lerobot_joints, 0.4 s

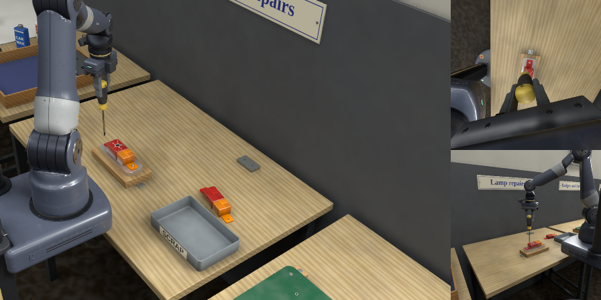R joints -44 23 94 0 63 108, 350 280 270, 1 1 -100, 90 44 1, 31. Torso joints 589. Base. Camera -383 -1091 1136, 56 60 -57, 76 -64 8
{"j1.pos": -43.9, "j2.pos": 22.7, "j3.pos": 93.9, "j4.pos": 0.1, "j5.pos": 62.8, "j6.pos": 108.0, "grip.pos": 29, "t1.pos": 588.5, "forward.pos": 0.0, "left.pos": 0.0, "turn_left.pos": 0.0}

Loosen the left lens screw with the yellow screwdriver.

{"j1.pos": -45.5, "j2.pos": 26.5, "j3.pos": 94.0, "j4.pos": 0.4, "j5.pos": 59.1, "j6.pos": 136.4, "grip.pos": 20, "t1.pos": 588.6, "forward.pos": -0.2, "left.pos": -0.2, "turn_left.pos": 0.0}
